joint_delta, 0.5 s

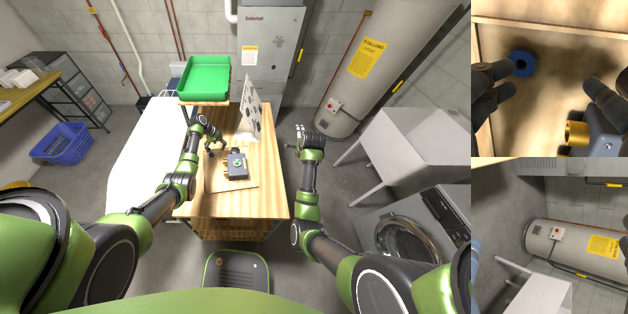R joints 3 17 103 -2 -98 -3, 705 -259 191, 87 -5 -48, 48 4 87, 126, tips 0 -75 146, 12 74 147, -12 74 147. L joints 3 36 60 38 -87 103, 696 190 63, 0 2 -100, 27 -96 -2, 62, tips 0 41 146, 12 -39 146, -12 -39 146. Torso joints 681. Base. Camera 108 7 827, 58 6 -81, 10 -99 0

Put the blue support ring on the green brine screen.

R500500499500501500500i500500500m500500500 L530479534500490510501t500500500i500500501m500500500 B500500500
